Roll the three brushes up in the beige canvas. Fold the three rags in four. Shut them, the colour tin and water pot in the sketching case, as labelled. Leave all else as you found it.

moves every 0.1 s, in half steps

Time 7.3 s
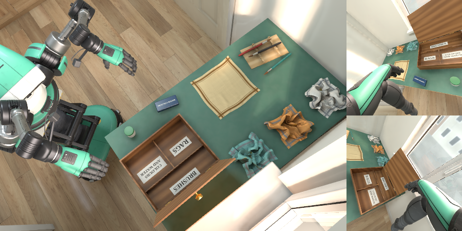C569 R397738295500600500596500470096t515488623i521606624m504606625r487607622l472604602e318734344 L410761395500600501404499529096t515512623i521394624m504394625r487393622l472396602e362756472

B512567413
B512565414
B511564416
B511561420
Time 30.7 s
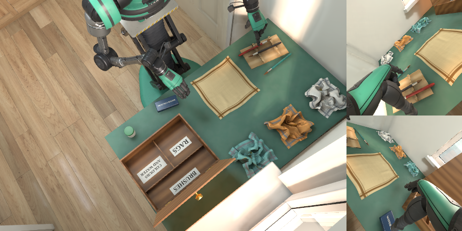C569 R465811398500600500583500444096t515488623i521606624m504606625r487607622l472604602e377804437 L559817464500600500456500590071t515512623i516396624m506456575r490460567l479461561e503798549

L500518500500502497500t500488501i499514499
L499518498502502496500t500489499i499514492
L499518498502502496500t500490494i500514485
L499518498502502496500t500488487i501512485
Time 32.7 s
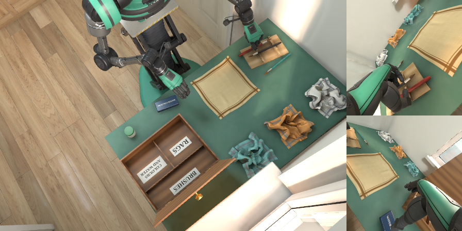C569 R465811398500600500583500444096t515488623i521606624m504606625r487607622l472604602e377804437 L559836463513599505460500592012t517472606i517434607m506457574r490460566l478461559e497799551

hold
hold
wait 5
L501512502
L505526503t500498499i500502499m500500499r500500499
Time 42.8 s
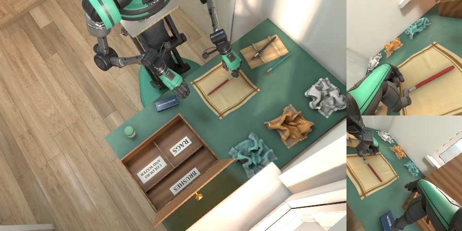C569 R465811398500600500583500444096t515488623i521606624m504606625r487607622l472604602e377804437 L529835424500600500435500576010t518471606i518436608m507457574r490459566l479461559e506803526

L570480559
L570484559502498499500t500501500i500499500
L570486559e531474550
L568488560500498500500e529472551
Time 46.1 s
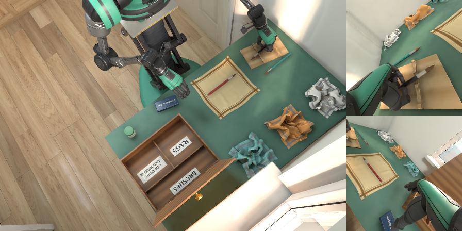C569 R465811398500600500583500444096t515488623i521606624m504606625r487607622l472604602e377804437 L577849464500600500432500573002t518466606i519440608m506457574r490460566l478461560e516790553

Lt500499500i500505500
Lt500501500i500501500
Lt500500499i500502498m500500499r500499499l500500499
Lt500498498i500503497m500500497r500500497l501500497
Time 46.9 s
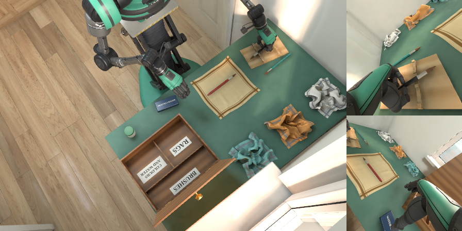C569 R465811398500600500583500444096t515488623i521606624m504606625r487607622l472604602e377804437 L577849464500600500432500573001t517465606i518443608m507456570r491460561l479461556e516790553

L500498500i501504499m500500497r500500497
L500492500m500500497l500499498
L500484500
L500480500t500496499m500500497r499499498
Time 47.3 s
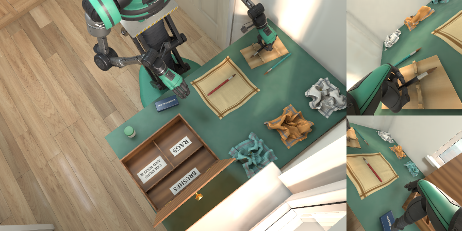C569 R465811398500600500583500444096t515488623i521606624m504606625r487607622l472604602e377804437 L577847464500600500432500573000t517465606i519444608m507456567r491460559l479460554e516789553

L500480500
L500480500i500504498m500499498r499499499l500499499
L496478498
L483468488
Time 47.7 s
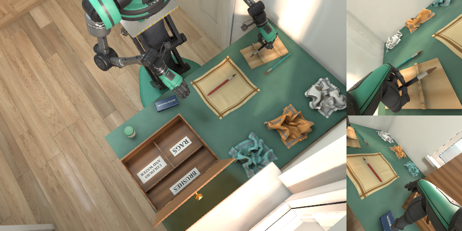C569 R465811398500600500583500444096t515488623i521606624m504606625r487607622l472604602e377804437 L577843464500600500432500573001t517465606i518443608m507456564r490459558l479459553e517788554

L470460476500502500500r500498499
L456464466
L448474460501502502500
L444482455501504502500
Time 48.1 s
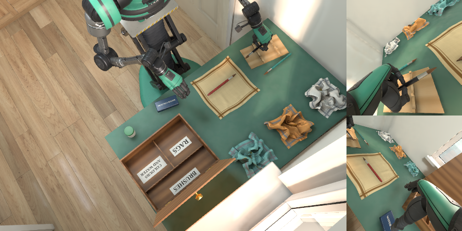C569 R465811398500600500583500444096t515488623i521606624m504606625r487607622l472604602e377804437 L568836457500600500433500574001t517465606i518443608m507455564r490458557l479459552e516790553

L444486455
L443492456500504500500
L442494455
L442496455500502500500
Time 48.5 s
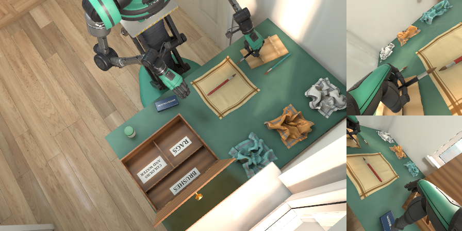C569 R465811398500600500583500444096t515488623i521606624m504606625r487607622l472604602e377804437 L556834448500600500434500576001t517465606i518443608m507455564r490458557l479459552e514793548

L443496454500502500500
L444498455500504500500
L443500456500504500500
L443504456
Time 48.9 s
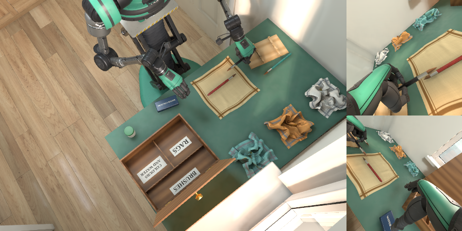C569 R465811398500600500583500444096t515488623i521606624m504606625r487607622l472604602e377804437 L544834439500600500436500577001t517465606i518443608m507455564r490458557l479459552e512797541

L442506455500502500500
L443506456500504500500
L443508456
L444512455500504500500
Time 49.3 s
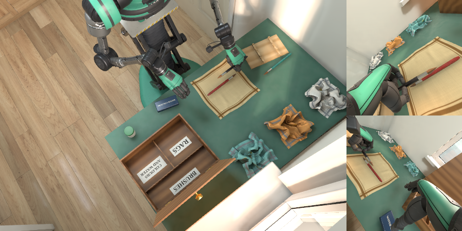C569 R465811398500600500583500444096t515488623i521606624m504606625r487607622l472604602e377804437 L532835430500600500438500578001t517465606i518443608m507455564r490458557l479459552e508801533

L444516455
L447520458498502501500
L447528461498502501500
L456540466500504500500
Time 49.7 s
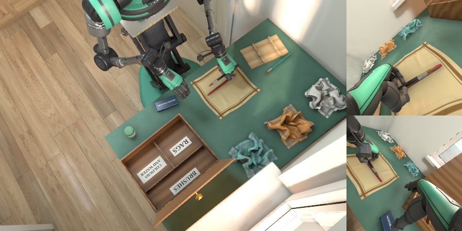C569 R465811398500600500583500444096t515488623i521606624m504606625r487607622l472604602e377804437 L521840421500600500439500579001t517465606i518443608m507455564r490458557l479459552e502804526

L465546474
L481532487500502500500
hold
L500500500
hold
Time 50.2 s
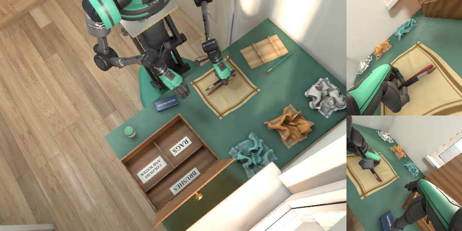C569 R465811398500600500583500444096t515488623i521606624m504606625r487607622l472604602e377804437 L518845418500600500440500580001t517465606i518443608m507455564r490458557l479459552e500805523

hold
L500506500
L500512500
L501516502t501497499i501505497
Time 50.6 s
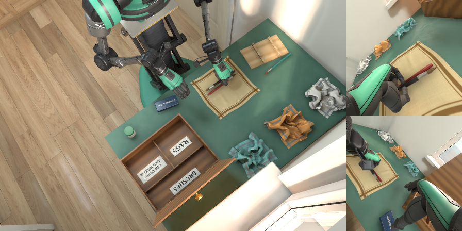C569 R465811398500600500583500444096t515488623i521606624m504606625r487607622l472604602e377804437 L518847418500600500440500580001t517465606i518443608m507455564r490458557l479459552e499805523

L501516502
L500510500
Lt501498499i501503498
L500500500t500499500i500501500
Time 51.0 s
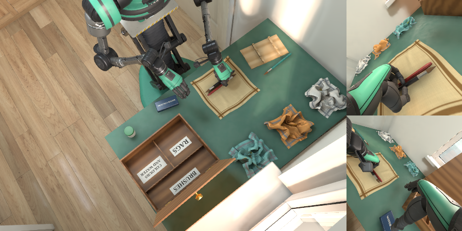C569 R465811398500600500583500444096t515488623i521606624m504606625r487607622l472604602e377804437 L518849418500600500440500580001t518466606i519444608m507455564r490458557l479459552e499805524

Lt499500500i500499500
Lt499501500i499498500
Lt500502500i500497500
Lt500503499
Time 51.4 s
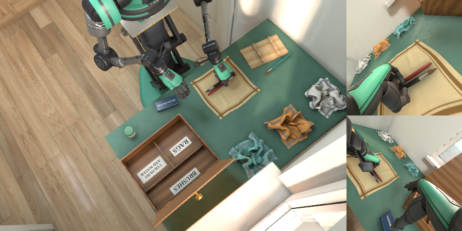C569 R465811398500600500583500444096t515488623i521606624m504606625r487607622l472604602e377804437 L518849418500600500440500580003t517467606i518442608m507455564r490458557l479459552e499805524

Li499496501
Lt500501500
L500498500i499496501
L500490500t500499500
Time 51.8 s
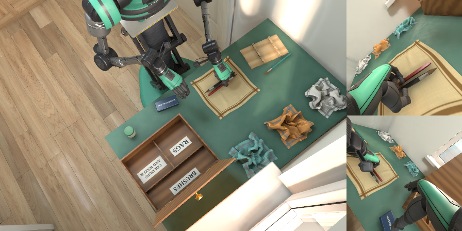C569 R465811398500600500583500444096t515488623i521606624m504606625r487607622l472604602e377804437 L518849418500600500440500580007t517469606i518439608m507455564r490458557l479459552e499805524

L500478500t500499500
L500468500i500499500m500501503r500500502l500500502
L500470500i500500499m500501506r500502503l500500503
L500480500m500501507r500503504l500501503
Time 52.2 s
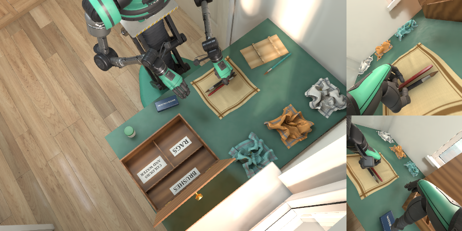C569 R465811398500600500583500444096t515488623i521606624m504606625r487607622l472604602e377804437 L518843419500600500440500580006t517468606i518437608m507457568r490459560l478459555e500805523

Lm500500506r500501503l500500503
Lm500500504r500500502l500500502
Lr500500502l500500502
L506496501t500501500m500500502r500500502
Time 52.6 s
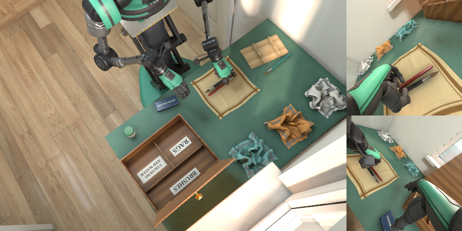C569 R465811398500600500583500444096t515488623i521606624m504606625r487607622l472604602e377804437 L518843419500600500440500580006t517468606i518437608m507457573r490459562l478459557e500805523

L530478508r500500502
L562458518r500500502l500500501
L584456526r500500502e551480517
L593464527i500499500r500500502
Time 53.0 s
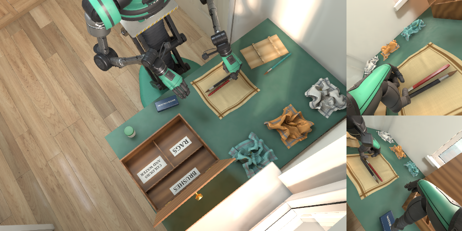C569 R465811398500600500583500444096t515488623i521606624m504606625r487607622l472604602e377804437 L531836422500600500440500580007t517469606i518437608m507457574r490460565l478460558e506803525

L596472527l501501501
L594480528t500501500
L596486527500502500500
L596490527
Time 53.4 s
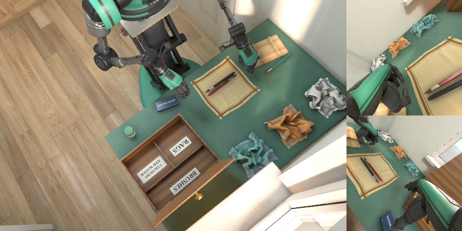C569 R465811398500600500583500444096t515488623i521606624m504606625r487607622l472604602e377804437 L548832427500600500441500581008t517469606i518436608m507457574r490460566l479461559e515798529

L597492529t500501500
L598496527i500499500
L598502527
L597508529t500501500
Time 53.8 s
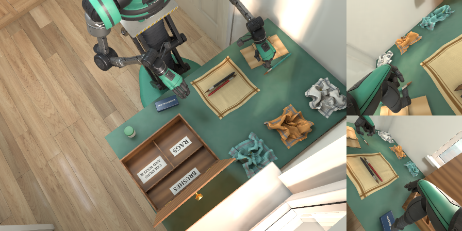C569 R465811398500600500583500444096t515488623i521606624m504606625r487607622l472604602e377804437 L568832432500600501441499581009t517470606i518436608m507457574r490460566l479461559e522793530

L594514528
L593520527499500498500t500501500i500499500
L587534526
L576544523
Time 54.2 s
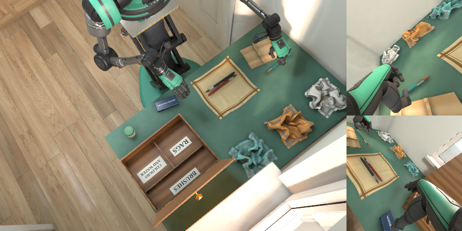C569 R465811398500600500583500444096t515488623i521606624m504606625r487607622l472604602e377804437 L589838439500600500441500581010t517471606i518435608m507457574r490460566l479461559e527789528

L546532514
L515514506
hold
hold
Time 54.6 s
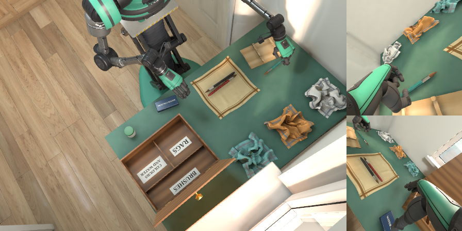C569 R465811398500600500583500444096t515488623i521606624m504606625r487607622l472604602e377804437 L594841440500600500441500581011t517471606i518434608m507457574r490460566l479461559e528789526

hold
hold
hold
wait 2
L500512500
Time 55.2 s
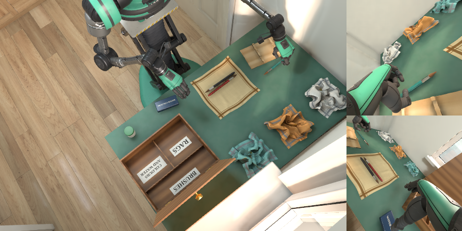C569 R465811398500600500583500444096t515488623i521606624m504606625r487607622l472604602e377804437 L593841440500600500441500581011t517471606i518434608m507457574r490460566l479461559e528789526

L500524500
L498532501
L498532501
L498532501
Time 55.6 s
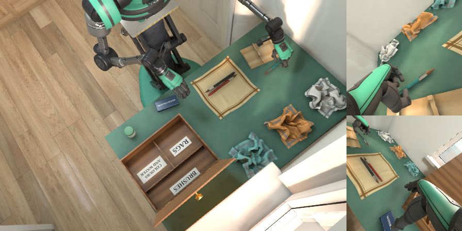C569 R465811398500600500583500444096t515488623i521606624m504606625r487607622l472604602e377804437 L593847440500600500441500581011t517471606i518434608m507457574r490460566l479461559e527790525

L500528500
L500520500
L500514500
L500510500
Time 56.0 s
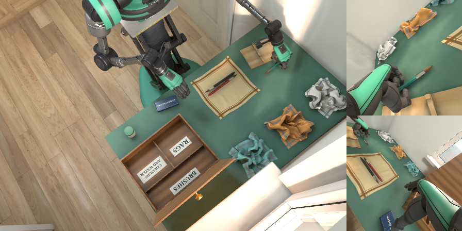C569 R465811398500600500583500444096t515488623i521606624m504606625r487607622l472604602e377804437 L593851440500600500441500581011t517471606i518434608m507457574r490460566l479461559e527790524

L500508500
L500504500
hold
hold
L500504500t500501501
L500506500
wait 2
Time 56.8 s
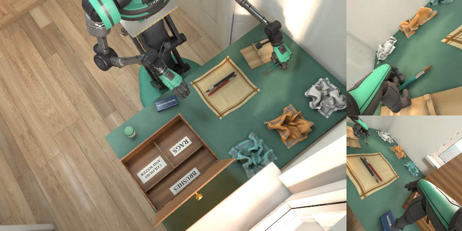C569 R465811398500600500583500444096t515488623i521606624m504606625r487607622l472604602e377804437 L593852440500600500441500581011t517472606i518434608m507457574r490460566l479461559e526790523

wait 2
L500504503t500497500i500503500
Lt500495500i500505500
Li500505500
L500504500i500505500
